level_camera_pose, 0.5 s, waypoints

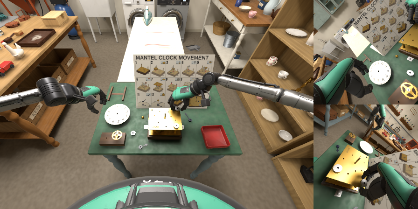R 103 519 388, 0 100 1, -98 0 22, 25, tips 15 25 125, 25 65 126, 5 65 125, -10 43 56, -22 42 51. L -252 457 350, -1 100 1, -25 0 -97, 36, tips 15 -21 124, 23 -72 125, 6 -72 125, -10 -40 66, -22 -40 60. Base. Head 0 52. Camera 1489, 0 78 62, 100 0 0
R526630347500600501402500522025t500500500i500500500m500500500r500500500l500500500 L437614338499600501475500403036t500500500i500500500m500500500r500500500l500500500 B500500500 E500500

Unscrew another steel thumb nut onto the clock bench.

R525630347500600500449499586031t500498500i499505499m501504500r500498507l501498507 Li500500499
